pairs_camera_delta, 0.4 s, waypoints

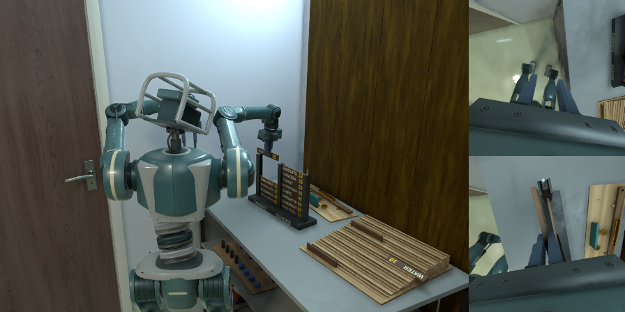R 161 -19 2015, -8 89 45, 84 -18 51, 7. L -199 -44 1855, 1 95 32, 100 -2 1, 36. Base. Camera 918, -1 -95 -32

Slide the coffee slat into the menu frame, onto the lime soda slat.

R: position x=+14 y=+2 z=+8 rotation rx=-3.7 ry=+1.2 rz=-2.6 grip=-7 | L: position x=+0 y=+0 z=+0 | base forward=+0 left=+0 turn_left=+0.0
